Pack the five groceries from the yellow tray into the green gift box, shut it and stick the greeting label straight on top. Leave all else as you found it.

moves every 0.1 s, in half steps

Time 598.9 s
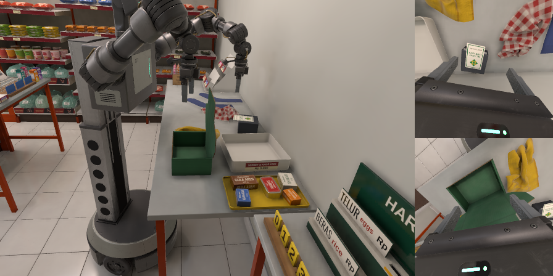C528 R485585507500600500517500599110e471501447 L550598592500600500517500599110e506514634

hold
R500496500 L500496500
R500488500e500488500 L500488500e500488500
R500474500e500474500 L500474500e500474500
R498462500e500462500 L498460500e500462500
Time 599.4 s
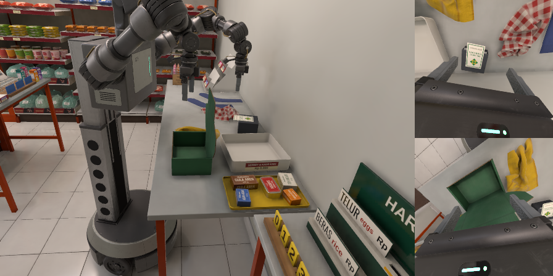C528 R485583507500600500517500599110e471498447 L550596592500600500517500599110e506512634

R498452500e498454500 L498450500e498454500
R498444500e496450499 L500444500e498450500
R500448500e498452500 L500448500e498452498
R500454500e500456500 L500454500e500456500
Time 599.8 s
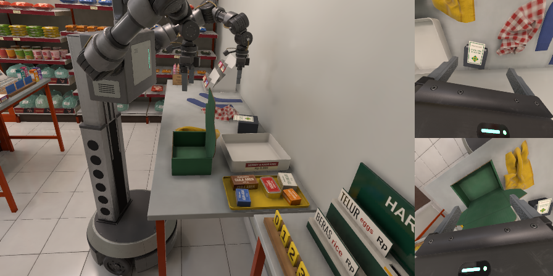C528 R485572507500600500517500599110e471489447 L550585592500600500517500599110e505502634

R500458500e500456500 L500458500e500456500
R500456500e500456500 L500458500e500456500
R500454500e500454500 L500454500e500454500
R500454500e500454500 L498454500e500454500
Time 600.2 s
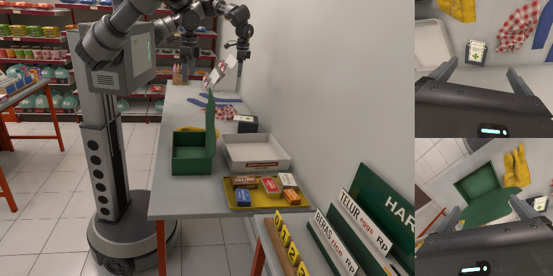C528 R485564507500600500517500599110e470480447 L550576592500600500517500599110e505493634

R500454500e500454500 L498454500e500454500
R500456500e500456500 L500456500e500456500
R500458500e502458500 L500458500e500458500
R500458500e500456500 L500456500e500456500
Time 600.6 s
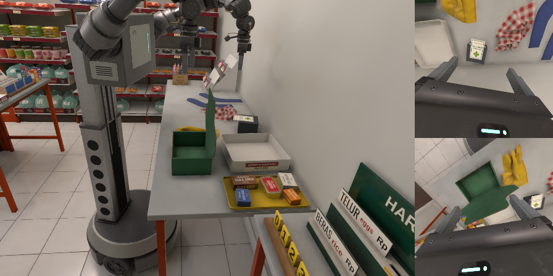C528 R485555507500600500517500599110e470471447 L550567592500600500517500599110e505484634

R500458500e502458500 L500458500e500458500
R498456500e500456500 L500456500e500456500
R498458500e502458500 L500458500e502458500
R500466500e504460501 L500466500e502460500
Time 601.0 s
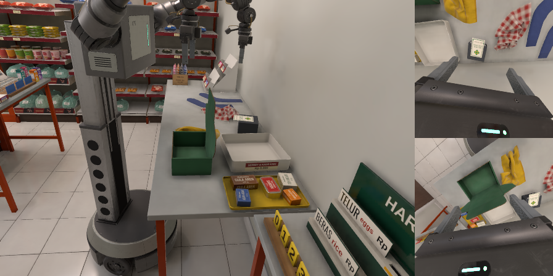C528 R485546507500600500517500599110e471462447 L550559592500600500517500599110e505476633

R500476500e506470501 L500476500e504470503
hold
hold
hold
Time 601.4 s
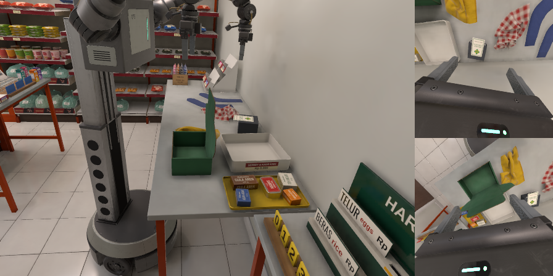C528 R485543507500600500517500599110e472459447 L550556592500600500517500599110e506472634

hold
hold
hold
B500500496
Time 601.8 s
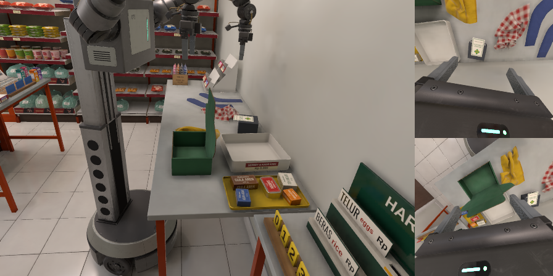C528 R485543507500600500517500599110e471458447 L550556592500600500517500599110e506472634

B500500489
B500500481
B500500473
R499500496 L499498494 B500500466
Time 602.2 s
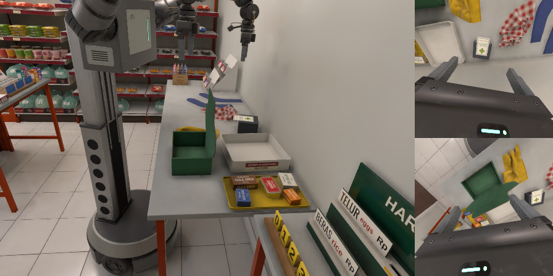C528 R482543502500600500523500597110e466458444 L552556582500600500523500597110e510472628

B500500460
B500500454
B500500448
B500500442
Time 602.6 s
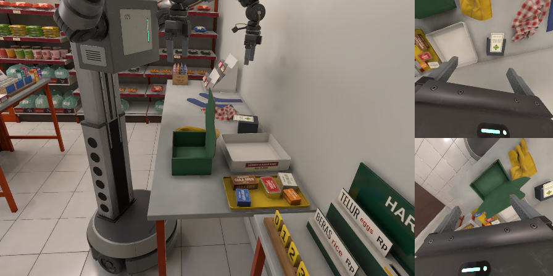C528 R475543490500600500537500593110e451458435 L556556559500600500537500593110e520472612

B500500437
L498500498 B500500432
R496500497 B500500428
L498498498 B500500424
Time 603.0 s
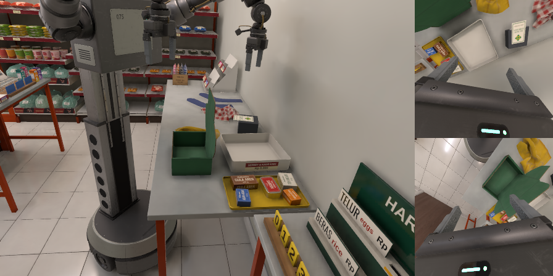C528 R461543475500600500555500583110e427458427 L554556526500600500555500583110e530472585

B500500422
L498498500 B500500419
B500500418
B500500416
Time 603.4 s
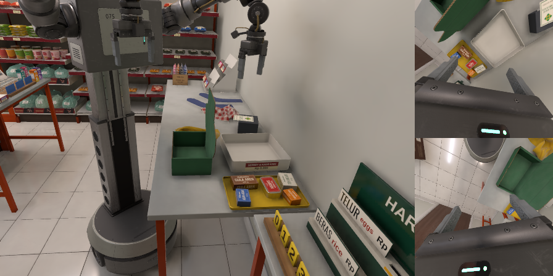C528 R441543461500600500574500567110e397458423 L544556488500600500574500567110e535472552

R498498500 B500500416
B500500415
B500500416
B500500418
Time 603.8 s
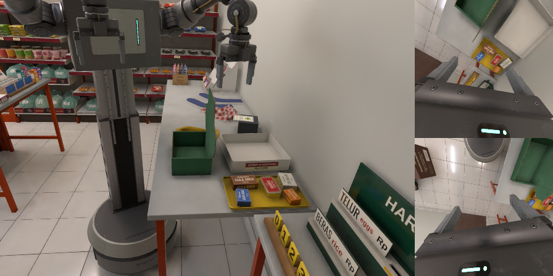C528 R418543453500600500589500546110e366458427 L524556453500600500589500547110e532472517

B500500420
B500500423
B500500427
B500500430
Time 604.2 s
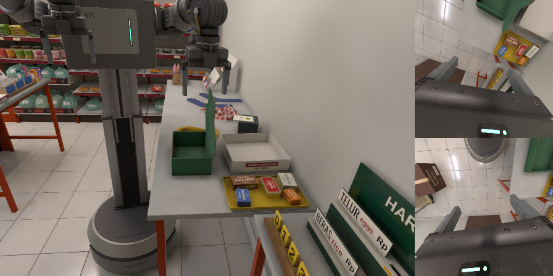C528 R395543451500600500597500525110e338458438 L499556426500600500597500525110e521472487

B500500436
B500500440
B500500446
R502500500 L502500502 B500500452
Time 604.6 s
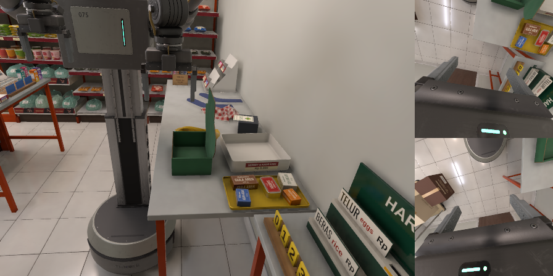C528 R378543453500600500600500508110e319458450 L476556411500600500600500508110e508472465

B500500457
B500500464
L504500501 B500500471
B500500479
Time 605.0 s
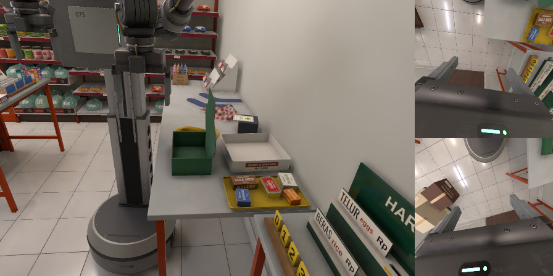C528 R369543455500600500600500497110e309458460 L462556403500600500600500497110e498472453

R504500501 B500500487
L504500503 B500500493
B504500498
B513500500
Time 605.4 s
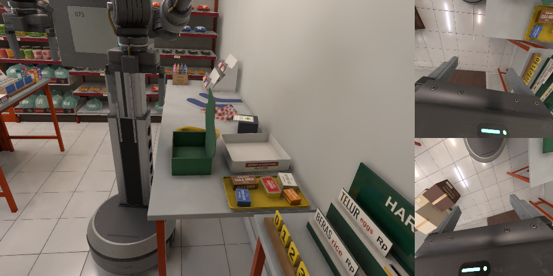C528 R368543455500600500600500496110e307459462 L460556402500600500600500496110e496472450

B525500501
B537500500
L498506486 B547500500
B554500500
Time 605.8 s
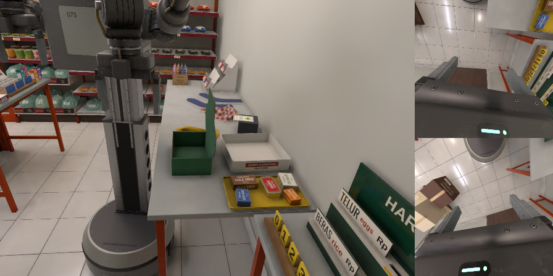C528 R367543438500600500600500496110e306458447 L459556384500600500600500496110e495472436

B559500500
B562500500
B563500500
B559500500
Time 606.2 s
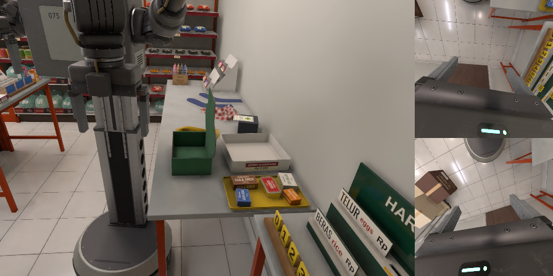C528 R366543411500600500600500496110e305458421 L458556358500600500600500496110e494472409

B556500500
B548500500
B539500500
B528500500
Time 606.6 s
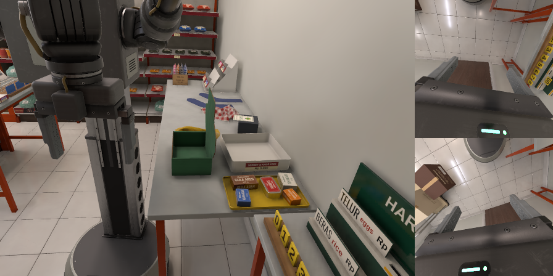C528 R365544390500600501600500496110e304459399 L457557337500600501600500496110e493472388

B517500500
B505500501
B500500504
B499500510
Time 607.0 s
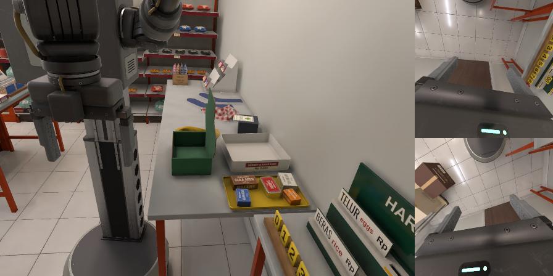C528 R365543389500600500600500496110e304459395 L458556336500600500600500496110e493472384

B500500517
B500500522
B500500528
R502500498 B500500534
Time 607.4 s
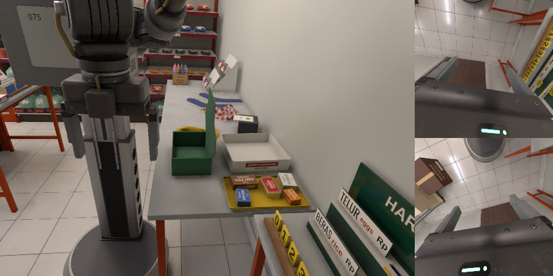C528 R372543386500600500600500504110e310458389 L468556340500600500600500504110e499472391

L501498504 B500500540
B500500544
B500500548
R502500500 L502500500 B500500554
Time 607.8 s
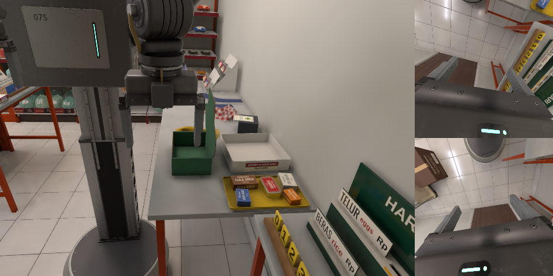C528 R385543385500600500599500517110e322458379 L487556353500600500598500517110e510472405

B500500559
B500500563
L502500502 B500500567
R502498502 B500500571
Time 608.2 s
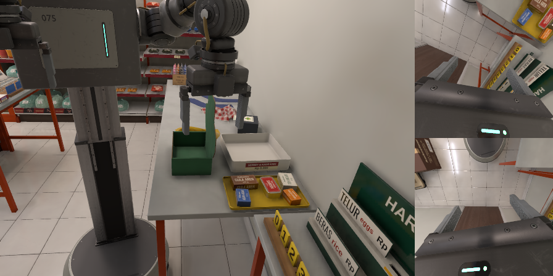C528 R404543384500600500593500536110e343458367 L510556373500600500593500536110e523472428

B500500574
B500500577
B500500579
L500500502 B500500581
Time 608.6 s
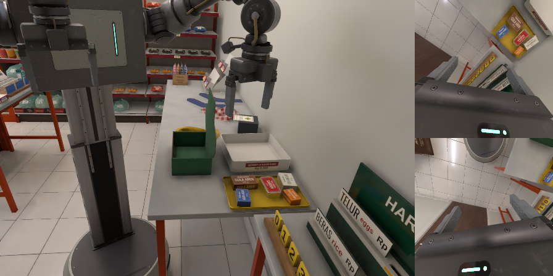C528 R427543389500600500582500557110e371458359 L532556403500600500582500557110e531472459

B500500582
B500500585
L500498502 B500500586
B500500587
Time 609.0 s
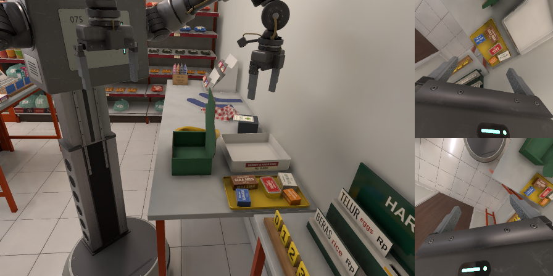C528 R449543401500600500565500576110e402458357 L548556440500600500565500576110e532472494

B500500587
B500500586
B500500586
B500500585
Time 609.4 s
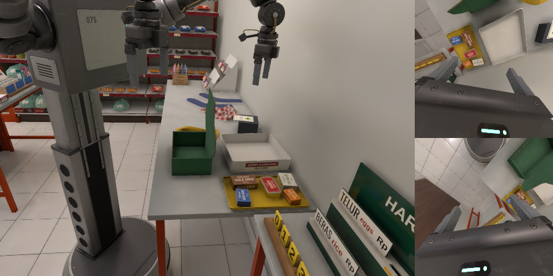C528 R468543417500600500544500590110e434458363 L553556481500600500543500590110e524472530

B500500582
B500500580
B500500578
B500500576
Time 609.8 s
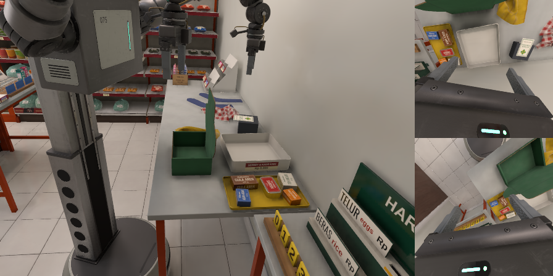C528 R481543437500600500521500598110e461458376 L548556519500600500521500598110e509472560

B500500572
B500500570
B500500565
B500500560
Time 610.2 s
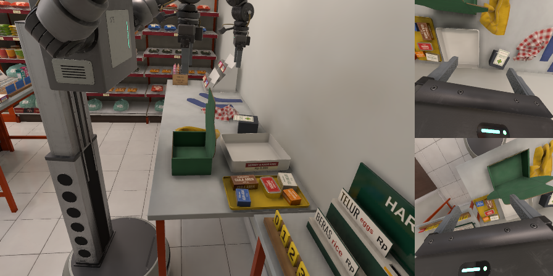C528 R488543455500600500500500600110e482458392 L537556550500600500500500600110e490472582

R498500498 B500500556
B500500551
L501498496 B500500547
B500500542
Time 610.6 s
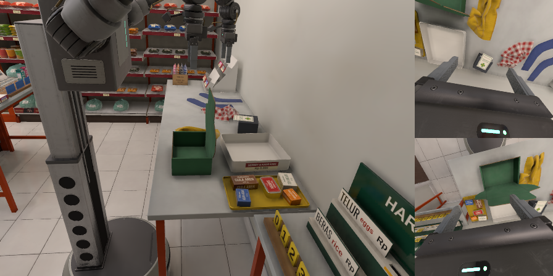C528 R491543469500600500486500599110e495458407 L525556570500600500485500599110e473472595

B500500537
L500500498 B500500531
B500500524
B500500519
